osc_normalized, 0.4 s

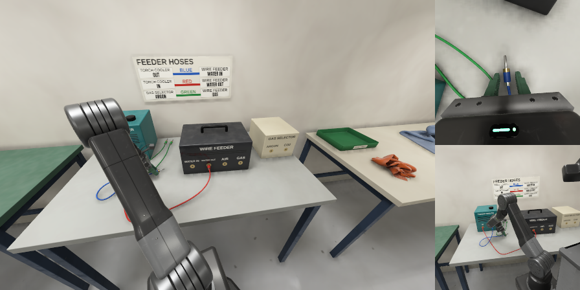R 613 57 18, 7 -40 -91, -99 -17 0, 34. Base. Camera -86 -34 600, 77 -32 -55, -39 -92 0

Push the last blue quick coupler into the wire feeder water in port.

[0.003, -0.006, -0.027, 0.000, 0.000, 0.000, 1.00, 0.000, 0.000, 0.000]
